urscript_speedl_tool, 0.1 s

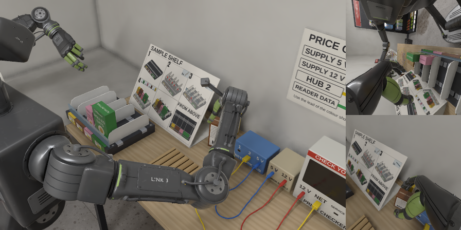R 150 696 918, -35 91 24, 47 -5 88, 64, tips 15 8 125, 24 86 126, 6 86 125, -10 40 66, -22 39 59. L -359 601 1132, 64 75 19, -29 1 96, 69, tips 15 -5 124, 24 -89 125, 6 -89 125, -10 -40 66, -22 -39 60. Base. Camera 887, 0 61 80, 100 0 0

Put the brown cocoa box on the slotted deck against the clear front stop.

speedl(in_tool([-0.040, 0.116, 0.030, 0.01, -0.06, 0.24]), a=5) # right
rq_move(87) # right
set_thumb([0.000, 0.000, 0.000]) # right
set_index([0.000, 0.000, 0.000]) # right
set_middle([0.000, 0.000, 0.000]) # right
set_ring([0.000, 0.000, 0.000]) # right
set_little([0.000, 0.000, 0.000]) # right
speedl(in_tool([0.000, 0.000, 0.000, 0.00, 0.00, 0.00]), a=5) # left
rq_move(71) # left
set_thumb([0.000, 0.000, 0.000]) # left
set_index([0.000, 0.000, 0.000]) # left
set_middle([0.000, 0.000, 0.000]) # left
set_ring([0.000, 0.000, 0.000]) # left
set_little([0.000, 0.000, 0.000]) # left
set_base([0.000, 0.000, 0.00])
